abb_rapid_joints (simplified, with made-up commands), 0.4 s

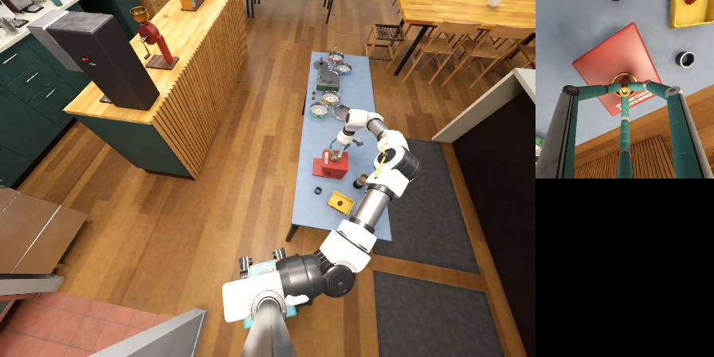R joints -55 134 7 57 -34 64 61, 598 -555 167, -1 0 -100, -13 99 0, 13, tips 0 -13 198, 11 5 198, -11 7 199. Torso joints 381. Base. Camera 60 -25 1087, 45 -9 -89, -21 -98 -1
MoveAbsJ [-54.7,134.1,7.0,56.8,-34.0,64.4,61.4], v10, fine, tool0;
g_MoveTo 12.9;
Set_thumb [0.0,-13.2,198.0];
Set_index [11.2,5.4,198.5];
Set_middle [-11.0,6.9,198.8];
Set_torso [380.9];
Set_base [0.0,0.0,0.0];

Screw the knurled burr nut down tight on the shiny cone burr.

MoveAbsJ [-54.3,134.4,6.5,57.0,-33.5,64.4,64.1], v10, fine, tool0;
g_MoveTo 0.0;
Set_thumb [0.0,-1.6,194.4];
Set_index [-7.8,-1.7,191.5];
Set_middle [6.1,-4.7,190.9];
Set_base [0.0,0.1,0.0];
